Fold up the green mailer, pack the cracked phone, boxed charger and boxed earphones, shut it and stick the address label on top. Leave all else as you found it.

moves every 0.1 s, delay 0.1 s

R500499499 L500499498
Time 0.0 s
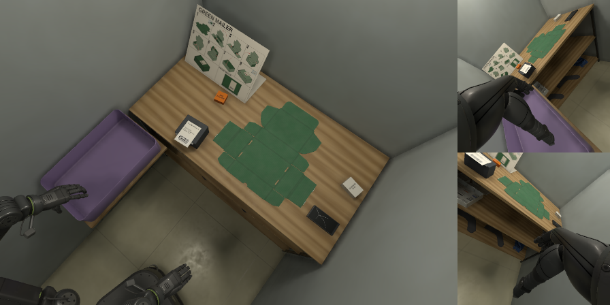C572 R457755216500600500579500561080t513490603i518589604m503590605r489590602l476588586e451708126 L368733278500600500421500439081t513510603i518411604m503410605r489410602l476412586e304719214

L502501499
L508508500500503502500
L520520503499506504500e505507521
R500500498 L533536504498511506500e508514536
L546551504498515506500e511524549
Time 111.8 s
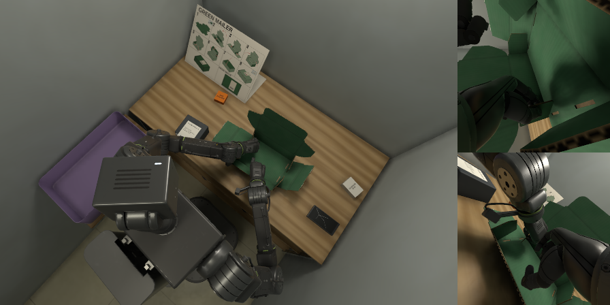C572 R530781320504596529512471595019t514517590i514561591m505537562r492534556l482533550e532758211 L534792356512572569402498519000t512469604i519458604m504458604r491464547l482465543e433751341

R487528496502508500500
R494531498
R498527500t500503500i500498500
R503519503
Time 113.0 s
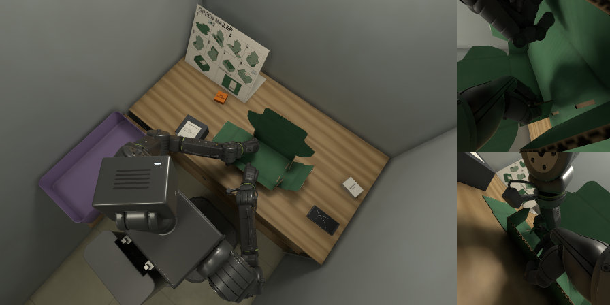C572 R528795321507595530521469593007t515525590i515552592m505536562r492534556l482533550e525761211 L534792356512572569402498519000t512469604i519458604m504458604r491464547l482465543e433751341

R499500497t500503500i501495500
R499501496t500503500i500500499 Lt503488496m501504498
R499501496t500503500i500501500
Rt500503500
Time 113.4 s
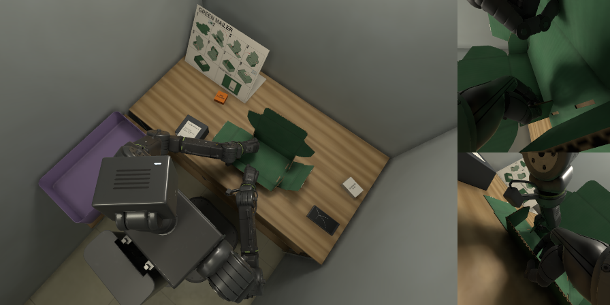C572 R528795320507595529521470593002t515528591i515549592m505536562r492534556l482533550e525761210 L534792356512572569402498519000t512469604i519458604m505457604r491464547l482465543e433751341

Rt500504500
Rt500504500
Rt500504500
Rt500502498i500496498
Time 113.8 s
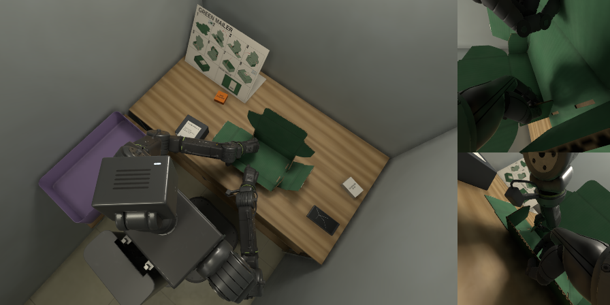C572 R528795319507595529521470593000t515532591i515551592m505536562r492534556l482533550e525761210 L534792356512572569402498519000t512469604i519457605m506457604r491464547l482465543e433751341

Rt501508494i502490494m500500498r500500498l501500498
Rt502514490i503484490m500500497
Rt502516489i504482488r500500497
Rt502515490m500500497l500500498
Rm500500497r500500498
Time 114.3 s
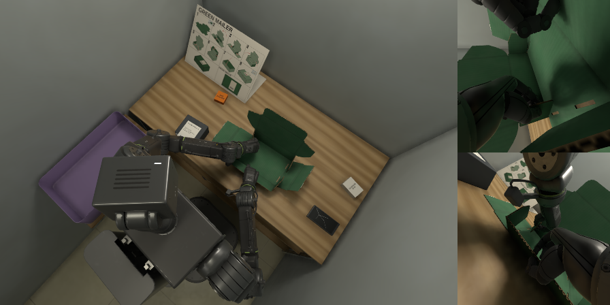C572 R528795319507595529522470593000t515534590i515550591m505536560r492534553l482533548e525761210 L534792356512572569402498519000t512469604i519457605m506457604r491464547l482465543e433751341

Ri504483489r500500498l500500498
Rm500500497r500500498l501501498
hold
Rm500500498r500500498l500500498
Rm500500498r500500498l500500498
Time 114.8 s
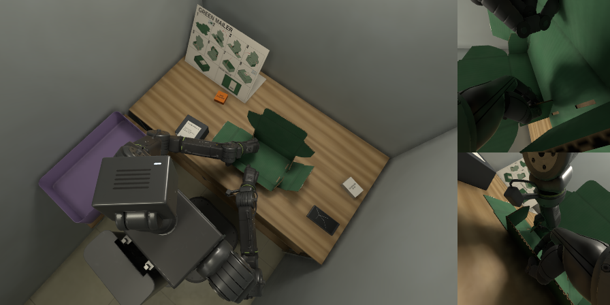C572 R528795319507595529522470593000t516533590i515549591m505537555r492534549l482534544e525761210 L534792356512572569402498519000t512469604i519457605m506457604r491464547l482465543e433751341

hold
hold
Rm500501499r500501499l500501499
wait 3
Rr499501499
hold
hold
R501498502497500502500
R504496505495500503500
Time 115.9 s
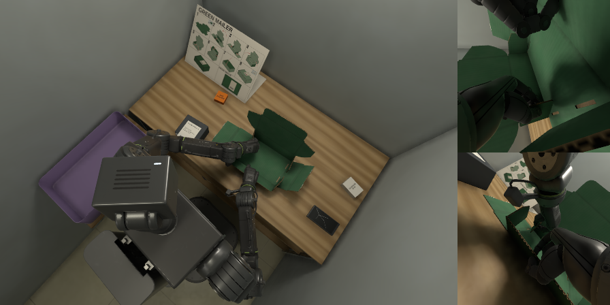C572 R528795319506596529522470593000t516533590i515549591m505538553r491535547l482535543e525761210 L534792356512572569402498519000t512469604i519457605m506457604r491464547l482465543e433751341

R506494508493499504500
R507495509493499505500
R507496510493499505500
R507497510493500504500
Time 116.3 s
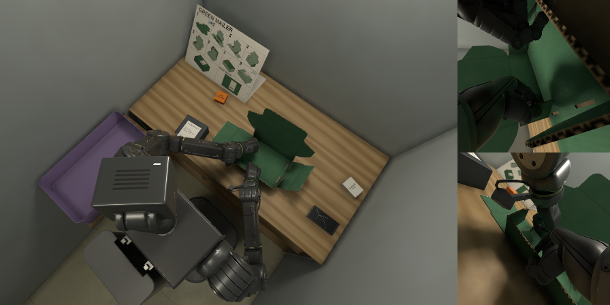C572 R530793322501598522523479595000t516533589i515548591m505538553r491535547l482535543e529760216 L534792356512572569402498519000t512469604i519457605m506457604r491464547l482465543e433751341

R507497510494500504500
R506498509495500503500
R505499508496500503500 L499501500
R504500507497500503500t500516490i503487491r500501500
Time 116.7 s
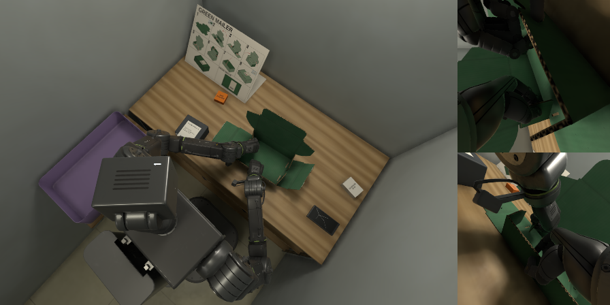C572 R532792325497599515524486596000t517532590i516545590m505538553r491535547l482535543e532760221 L534792356512572569402498519000t512468604i519457605m506457604r491464547l482465543e433751341

R503500505498500502500
hold
hold
hold
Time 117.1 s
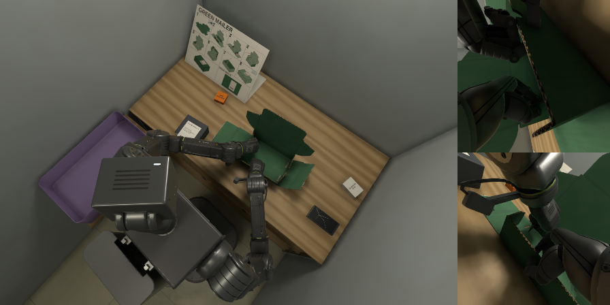C572 R533792326495599513524489596000t517532590i516545591m505539553r491536547l482535543e534759223 L534792356512572569402498519000t512468604i519457605m506457604r491464547l482465543e433751341

R499501501500503499500 L501501500500503500500t504485494i499505497m499507497
R497501502500506499500 L502501500500506500500t505476488i498510495m498511494r500500501
R495502503501510500500 L504501501500509500500t506472485i497512494m498513493
R493502503501512500500 L505501501499512500500t506471485m498513493
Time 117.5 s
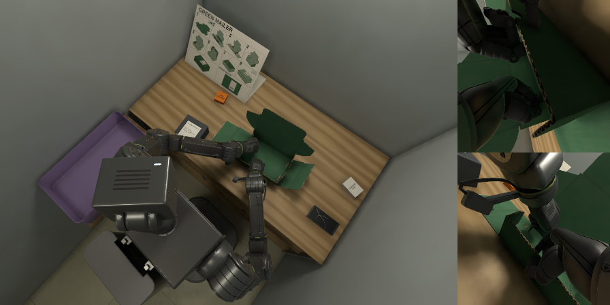C572 R532792326496599513529489595000t517532590i516545591m505539552r491536547l482535543e531760224 L535793356515571568403497524000t512467603i518457604m506458604r492464548l482465543e433750343

R492502504501513500500 L507500500499514500500i498513494r500500499
R492501504500514499500 L507500500499514500500i501516492m499512493
R493501504500514499500e484504508 L508500499500514500500t505473485
R494501504500514500500t500517489i503489492e492502508 L508500499500514500500i496513494m500510494
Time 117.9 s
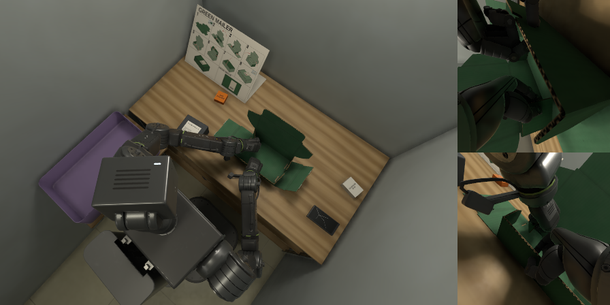C572 R530792327498599513544489589000t516532590i516544590m505538552r491536547l482535543e523762226 L538793357526572565408497539000t514467604i519456605m505459604r492464547l482465543e433746348

R495501504501513500500e494501508 L507500498500513500500
R496501503501511500500 L506500498499511500500i498516492
R497501502 Lt504474486i500519490
hold
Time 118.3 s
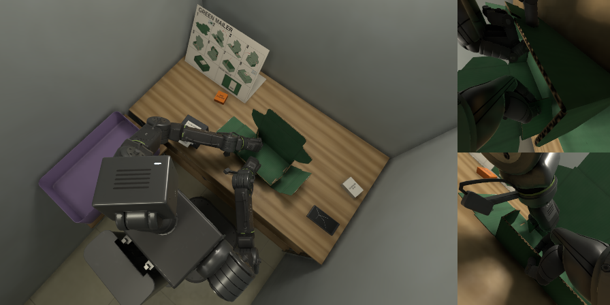C572 R529792328499599514555489583000t516532590i516544590m505539552r491536547l482535543e521763228 L540793357534572561414497551000t513466603i518455605m503459604r492464547l482465543e434743352

Lt503474486i498516492
Li497514493m501509495
hold
Lt502474486i498517491m501510494
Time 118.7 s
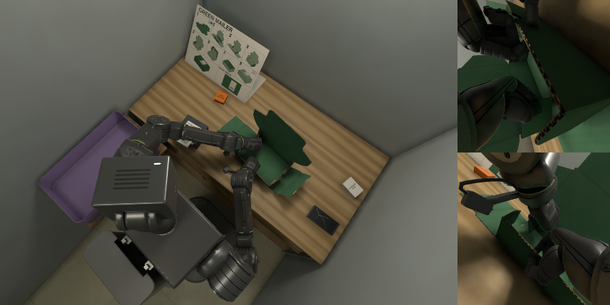C572 R529792328500599514556489582000t516532590i516544590m505538552r491536547l482535543e521763228 L540793357534572560414497552000t513466603i515455605m505458605r492464547l482465543e434742352

Li500519490m499512492
R500503501 L499500499500497500500
R501505502500500500500 L497501499500492500500i497515493m500510494
R501508503 L495501500500488500500
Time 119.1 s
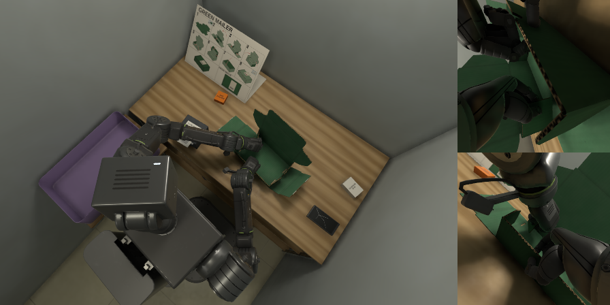C572 R529792328500599514556489582000t516532590i516544590m505539552r491536547l482535543e521763228 L540793357532572562413498549000t513467603i520456605m505459604r492464547l482465543e434743351

R502510503499500501500 L494501501500486500500t501473486i497513494m499511493
R503511504498500501500 L494502502500488500500i496510495m497512492
R504511505498500502500 L494503502t501472485i496508496
R505511506497500503500 L494503503m499511493
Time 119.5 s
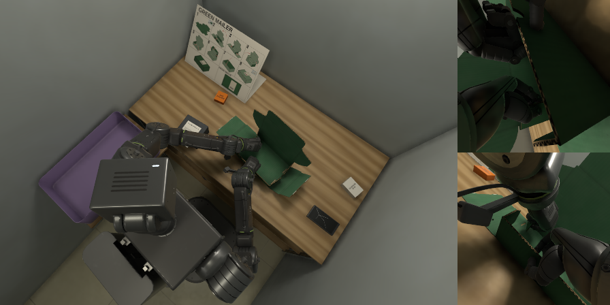C572 R529792329498599512556491582000t516531589i516543589m505538550r491536547l482535543e521762230 L538793357524572565407498537000t512468604i521458604m506458604r492464547l482465543e433747347

R506511506497500503500 L494503504i496509496m498513493
R505511506 L495503504
R504511505499500501500
Rt501519489 Li498511494m498514491
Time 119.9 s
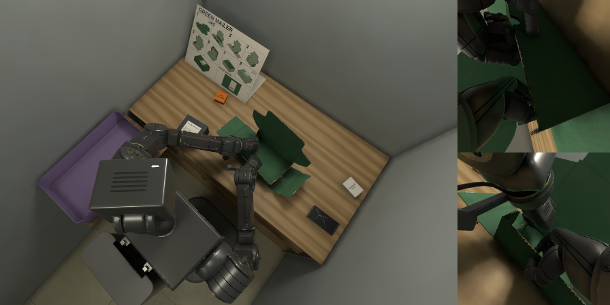C572 R530792330495599509556495583000t516529590i516542589m505538550r491536547l482535543e523762232 L536793358524571566407498536000t511468603i518458604m506457605r492464547l482465543e432747347

hold
Rt501520489 Lt504472485i497509495
Li496503499m499513493
L500502502501499500500t505471485i497505498
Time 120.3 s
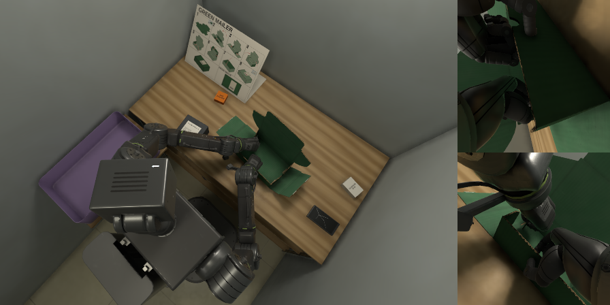C572 R531792330495599509556495583000t516529590i517542589m505538550r491536547l482535543e523762233 L536793358524571566407498536000t510468604i519458604m505457604r492464547l482465543e432747347

L500503502506499498500t505472485i498510495
L500505502512499495500
L500506501516500494500i497509496
L500506501516500494500t506472485i497507497
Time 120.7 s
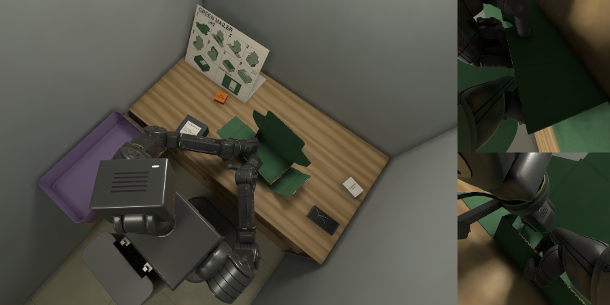C572 R531792330495599509556495583000t516529590i516542589m505538550r491536547l482535543e523762233 L536794358527563573407498536000t510468604i521459604m504457605r492464547l482465543e431750343

L500506502513499495500
L500506502510499496500i497508496
L501505503508499497500
L501505503508500497500
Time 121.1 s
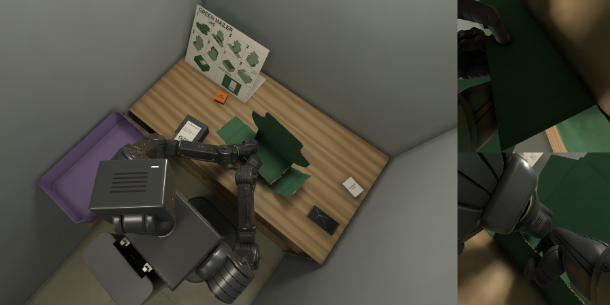C572 R531792330495599509556495583000t516529590i516542589m505538550r491536547l482535543e523762233 L536794357530551581407498536000t511468604i520458604m504457605r492464547l482465543e429754337

L501505504508500497500i497509496
L500506504507499497500
L501506504505499498500i498511495m500514491
Li499513494
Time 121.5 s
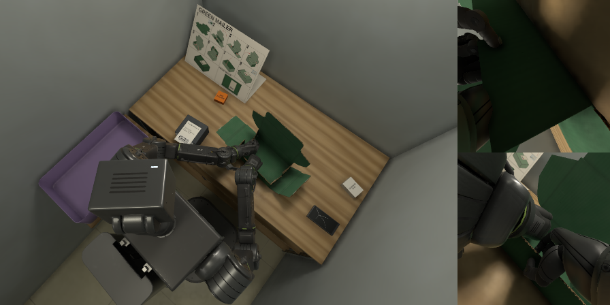C572 R530792330495599509556495583000t516529590i516542589m505538550r491536547l482535543e523762233 L536794357531546583407498536000t510467603i519458604m504457605r492464547l482465543e429755335

hold
L501506504
hold
hold
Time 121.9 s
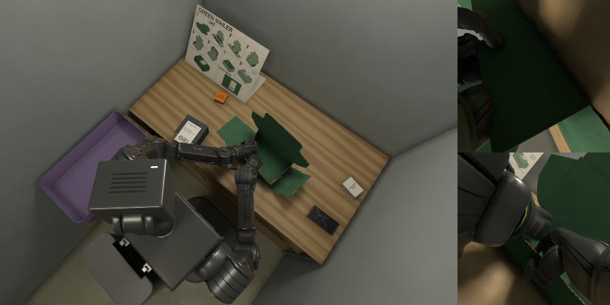C572 R530792330495599509556495583000t516529590i516542589m505538550r491536547l482535543e523762233 L536794357531547583407497536000t510468603i515458604m505457605r492464547l482465543e429754336

R502509502t500511496i501495497m500500502
R502507502t500501500i500499500m500500501
R502505502t500499500i500501500
R501503502500500500500
R501496502500498499500i500502500m500500501
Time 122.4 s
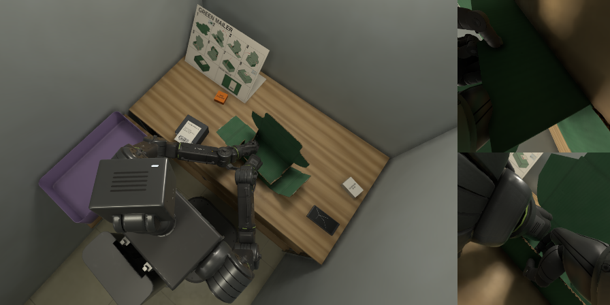C572 R531792330495599509556495583000t517527590i517542589m505538549r491536547l482535543e523762233 L536794357531547583407496536000t510468603i515458604m505458605r492464547l482465543e429754336

R500489502501496497500t500499500i500503501m500500502
R500478503501492495500t499493501i498511501m500499505r500499502l500499502
R501470502502489493500t499496500i499506501r500499504l501498502
R505467499502487492500t498493500i498509501m500499505l500499504
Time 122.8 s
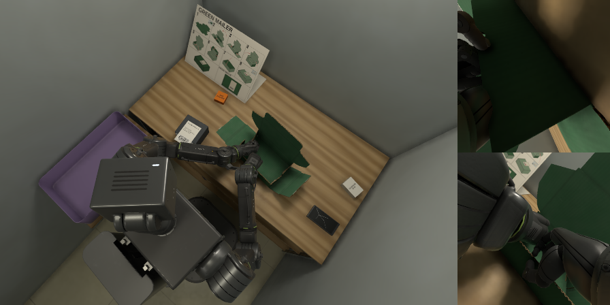C572 R531786331500599510549491587009t516522591i515550590m505537554r491535549l482534544e525761233 L536794357531547583407496537000t510468603i515458604m505458605r492464547l482465543e429754336

R512467493502485493500t498491500i499511501m500500505
R524471482504484495500t498488501i498516501m500500505r500500502l500500502
R536475471505484497500t498485506i498518505m500500505l500500501
R544478463505484499500t498488508i498515507r500500502l500500501
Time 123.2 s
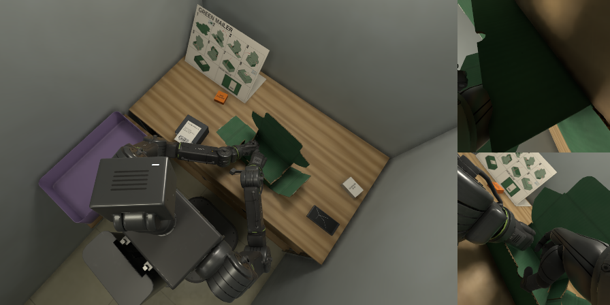C572 R537776326505599515531485594029t514510593i513566592m505537560r491535552l482533547e536758226 L536794357531547583407497536000t510468603i515458604m505458605r492464547l482465543e429754336

R548479460505484499500t499494504l500500501
R549479460505484500500t500497502i500504503m500500501r500500502l501500501
R548480460506484500500t500499500l501500501
R547480461506484500500l500500501
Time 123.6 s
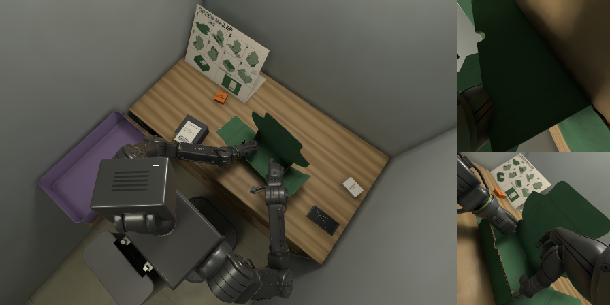C572 R553768312502598521513478597041t513503598i512576598m505537562r491535554l482533548e551747208 L536794357531547583407496537000t510468603i515458604m505458605r492464547l482465543e429754336

R546480463505485500500r500499501l500500501
R539483470504488500500l500500501
R529487479503491500500
R517493489502495500500
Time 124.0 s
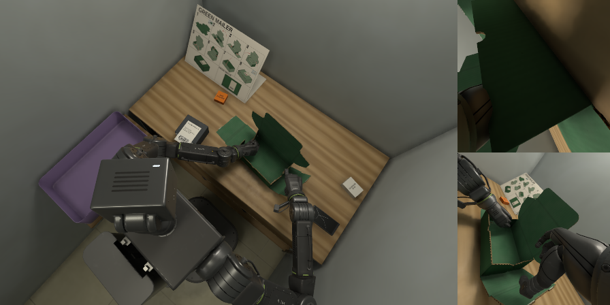C572 R566762301499596527497473596041t513503598i513576599m505537562r491534555l482533550e561731194 L536794357531547583407496537000t510468603i515458604m505458605r492464547l482465543e429754336

hold
hold
hold
hold
R500501501e496505500
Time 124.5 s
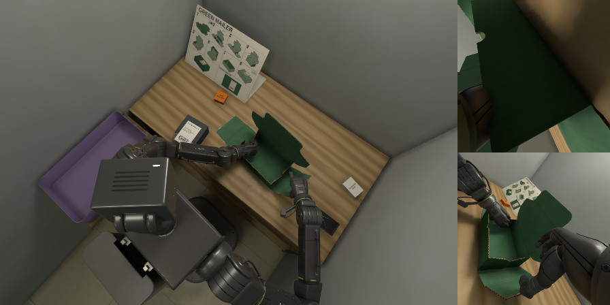C572 R568761300499596528495472596041t513503598i513576599m505537562r491534555l482533550e562729193 L536794357531547583407496537000t510468603i515458604m505458605r492464547l482465543e429754336

Re487519504
Re476533508
Re468542514
Re463544519
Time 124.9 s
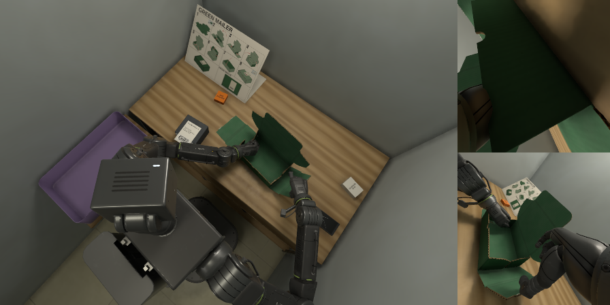C572 R568761300499596528495472596041t513503598i513576599m505537562r491534555l482533550e556738195 L536794357531547583407496537000t510468603i515458604m505458605r492464547l482465543e429754336

Re460544525
Re458541530
Re466531526
hold
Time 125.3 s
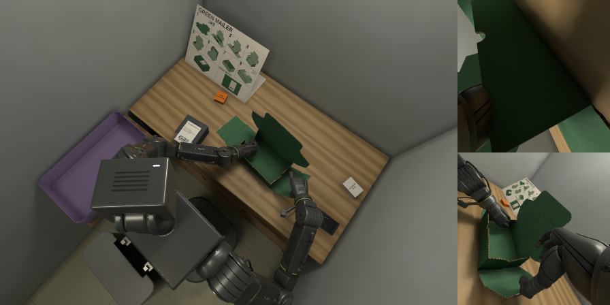C572 R568761300498596528496472596041t513503598i513576599m505537562r491534555l482533550e542752204 L536794357531547583407496537000t510468603i515458604m505458605r492464547l482465543e429754336

R500501501
hold
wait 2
Rt500499501i501502502m500500504
Rt500495504i503507505m499503519
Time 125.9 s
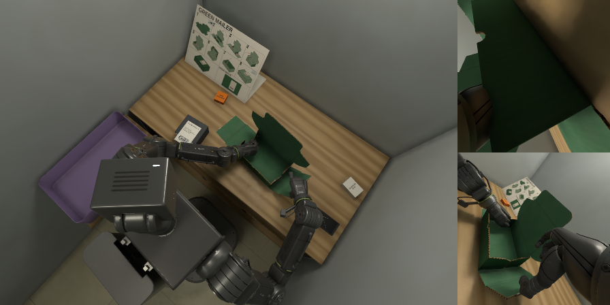C572 R568762300499596528496472596041t513503598i513576599m505537562r491534555l482533550e541753205 L536794357531547583407496537000t510468603i515458604m505458605r492464547l482465543e429754336

Rt501491506i504509506m499522537
Rt501489504i505510503m500544537
Rt501492502i505504502m501547523
Rt499496500i503503500m501531506
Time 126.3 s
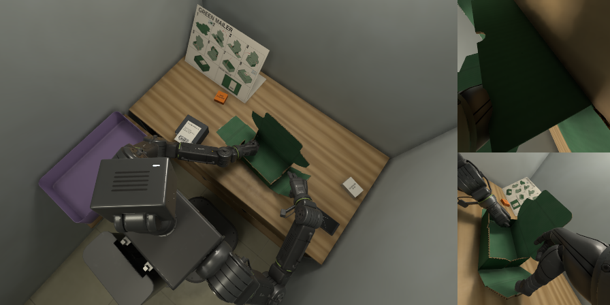C572 R568762300499596528496472596072t513492603i517588604m504566603r491534555l482533550e541753205 L536794357531547583407496537000t510468603i515458604m505458605r492464547l482465543e429754336

Rm501515500
hold
R502501500t500503501i500495501m500496500
R507502496500498500500t500508501i500489501m500488500e508493492
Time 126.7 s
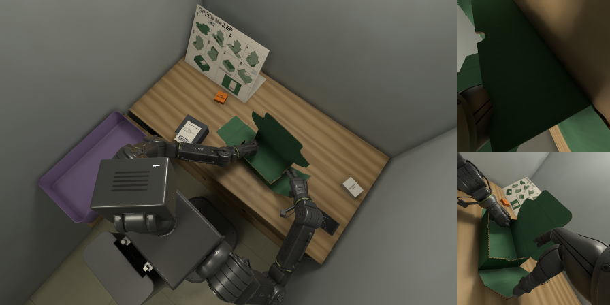C572 R568762300499596528496472596080t513490603i520589604m506589605r491534555l482533550e541753205 L536794357531547583407496537000t510468603i515458604m505458605r492464547l482465543e429754336

R515505490499495500500t500511501i500488501m500488500e517485485
R528510479498490500500t500512500i500490500m500495500
R539515471497487500500t500504500i500496500m500495500
R542522469498486500500t500504500i500497500m500497500e522478485
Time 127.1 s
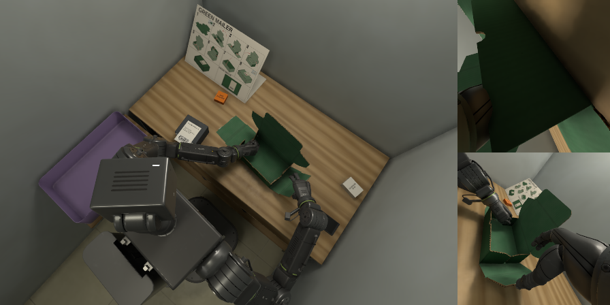C572 R574764295497596526488474596061t513502605i519575606m505577605r491534555l482533550e547747200 L536794357531547583407496537000t510468603i515458604m505458605r492464547l482465543e429754336

R537530473498488500500t500503500i500499500e519482489
R523542484499492499500t500502500i500501500m500501500e508493497
R509546495499496499500t500498500i500503500m500503500
R493528509499496499500t500495500i500504500m500504500
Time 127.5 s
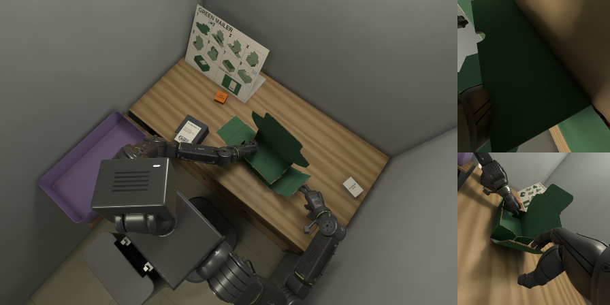C572 R585775287494597524476475594057t513505605i519575606m505575605r491534555l482533550e551744198 L536794357531547583407496537000t510468603i515458604m505458605r492464547l482465543e429754336

R483502520498495499500
R476484527498494499500m500502500
R474479531499494500500
R472482533502493501500
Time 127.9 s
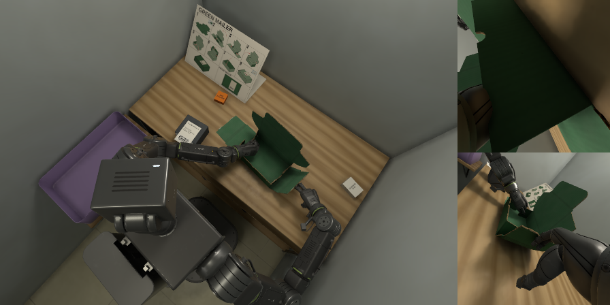C572 R580776293493597522470477593065t513500605i519578606m505578605r491534555l482533550e552745203 L536794357531547583407496537000t510468603i515458604m505458605r492464547l482465543e429754336

R472487535504492502500
R472497537507489503500
R473506537509486505500
R478515533511483506500i501501500e500506531
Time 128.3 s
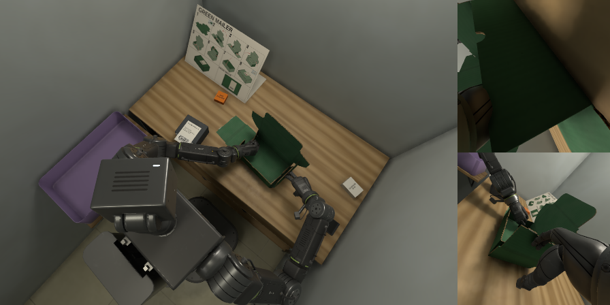C572 R570773304489596526461471587065t513500605i519578606m505578605r491534555l482533550e552748212 L536794357531547583407496537000t510468603i515458604m505458605r492464547l482465543e429754336

R484521528511482506500t500502500i501499500m500497500e503503530
R489523522509483505500t500508500i501493500m500492500e506499528
R491522518507486504500t500511500i500490500m500488500e506497526
R494519514506490504500t500511500i500489500m500488500e505496520
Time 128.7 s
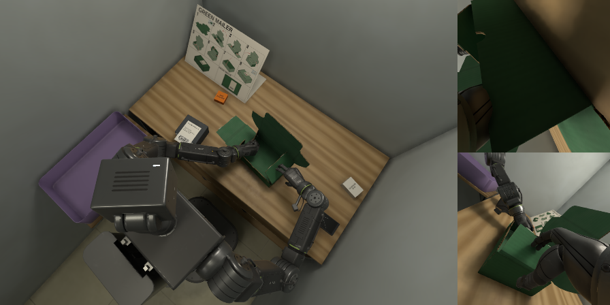C572 R564779314476591534447458574057t513504605i520574606m505573605r491534555l482533550e553748222 L536794357531547583407496537000t510468603i515458604m505458605r492464547l482465543e429754336

R496515510505493504500t500511500i500489500m500493500e503498515
R499512505502496502500t500503500i500496500m500495500e502499509
R500509502498498499500t500503500i500496500m500495500
R500507502492500493500t500506499i500495499m500496499
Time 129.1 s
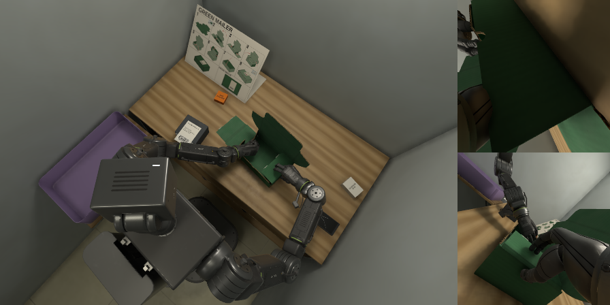C572 R562784317469588536442452566038t513514605i520564606m505565605r491534555l482533550e554748226 L536794357531547583407496537000t510468603i515458604m505458605r492464547l482465543e429754336

R499506502487501489500r500500499l501500499
R499506503484501486500t500507499i500495499m500495499
R499508503483500485500i500495499r500500498
R499509502483500485500l500500499
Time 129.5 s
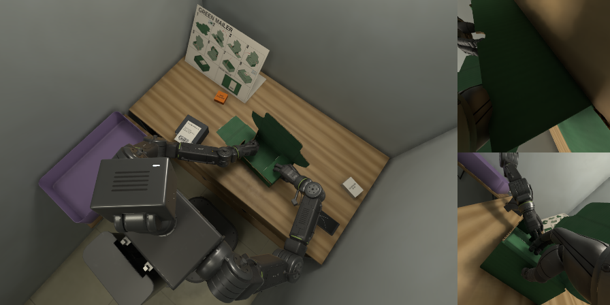C572 R562786317481595523438470572031t512517604i520561605m505562605r492534554l482533549e557745226 L536794357531547583407496537000t510468603i515458604m505458605r492464547l482465543e429754336

R500511502485500487500t501505500i500496500m500497500
R501512501489500490500t501505499i499496500
R502512500493500494500m500498500
R502509500496500497500t500505499i500496500m500497500
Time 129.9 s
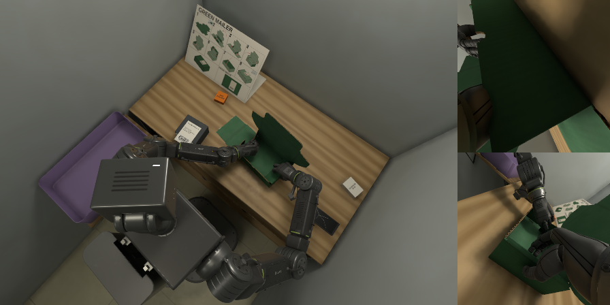C572 R563790317495600507435491575024t513521604i520557605m505559604r492534553l482533548e559743229 L536794357531547583407496537000t510468603i515458604m505458605r492464547l482465543e429754336

hold
Rt500506499i500496499m500497499
R501504500t500508499i499495499m500496499r500500501
Rt500509498l500500499
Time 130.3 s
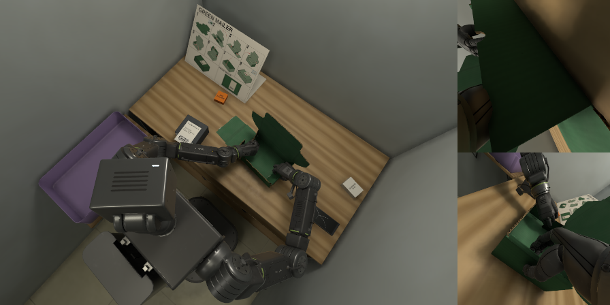C572 R563790316497600505435495576020t513523603i520555605m505556604r492534552l482533548e559743230 L536794357530547583407496536000t510468603i515458604m505458605r492464547l482465543e429754336

Rt500510498i499495499m500496499r500500501
R501503500501500502500t501512497i500494499m499496499r500500501
R502502500503500503500t501513497i500494499m499496499r501500500
R502502499505500505500t501515496i499493498m500495499r500500499
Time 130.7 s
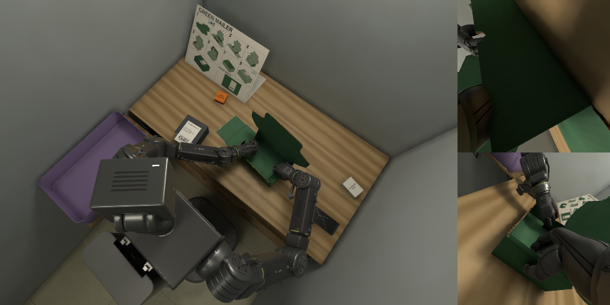C572 R563790316497600505435494575017t513524604i520553605m505554604r492535552l482533547e559743229 L536794357530547583407496536000t510468603i515458604m505458605r492464547l482465543e429755336

R502501499505500506500t501516496i499492498m500495499
R501500500506500506500t501517495i499491497m500494498l500501499
R501500500506501505500t501517494i499490497m500493497
R501499500506501505500t501519494i498489497m500491497
